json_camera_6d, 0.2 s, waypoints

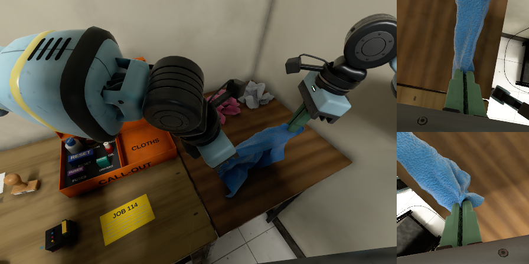R 235 -16 442, -21 63 75, 13 -74 66, 2. L 56 49 385, 40 45 80, 42 68 -59, 2. Base. Head -6 49. Camera 1305, 0 -66 -75
{"right": {"position": [0.235, -0.016, 0.442], "rotation": [-0.969, -0.234, -0.079, 0.125, -0.741, 0.660], "gripper": 0.002}, "left": {"position": [0.056, 0.049, 0.385], "rotation": [0.812, -0.577, -0.089, 0.422, 0.685, -0.595], "gripper": 0.002}, "base": [0.000, 0.000, 0.000], "head": [-0.099, 0.850]}

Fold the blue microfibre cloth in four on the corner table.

{"right": {"position": [0.229, -0.016, 0.463], "rotation": [-0.971, -0.229, -0.064, 0.132, -0.742, 0.657], "gripper": 0.003}, "left": {"position": [0.048, 0.049, 0.406], "rotation": [0.814, -0.574, -0.084, 0.422, 0.686, -0.593], "gripper": 0.003}, "base": [0.000, 0.000, 0.000], "head": [-0.100, 0.849]}
